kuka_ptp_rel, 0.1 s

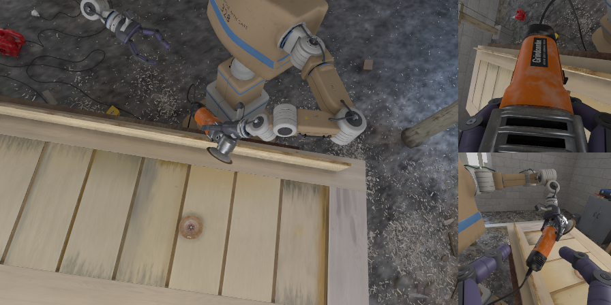R joints 103 10 -88 42 -65 77 124, 435 9 1317, -40 88 -27, 90 42 6, 64, tips 0 -41 146, 0 40 146. L joints 98 76 -87 119 -54 17 110, 407 271 1160, 35 -61 -71, -72 31 -62, 50, tips 0 36 145, 0 -31 147. Torso joints 619. Camera 747 646 2216, -30 -24 -93, -79 60 10

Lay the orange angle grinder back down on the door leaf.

R: GRIP(64.9)
L: GRIP(35.1)
